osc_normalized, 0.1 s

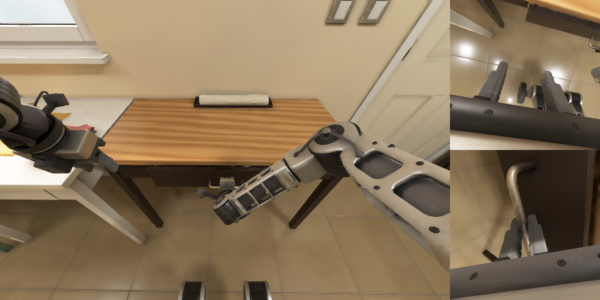R 455 -8 706, 74 0 -68, 68 0 74, 11. L 355 296 962, 29 0 -96, 0 -100 1, 50. Base. Head 0 46. Camera 120 0 1259, 70 0 -72, 0 -100 0

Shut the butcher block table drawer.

[0.019, 0.000, 0.000, 0.000, -0.012, 0.000, 1.00, 0.000, 0.000, 0.000, 0.000, 0.000, 0.000, 0.09, 0.000, 0.000, 0.000, 0.000, 0.000]
